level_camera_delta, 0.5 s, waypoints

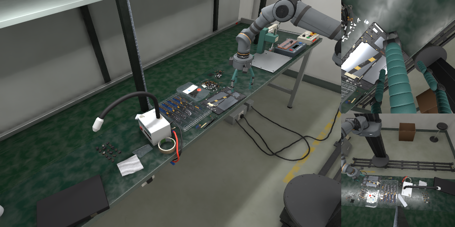R 345 763 1090, 1 100 -1, 79 0 62, 106. Base. Camera 820, -6 65 76, 100 9 0

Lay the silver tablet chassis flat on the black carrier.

R495545504501500501500
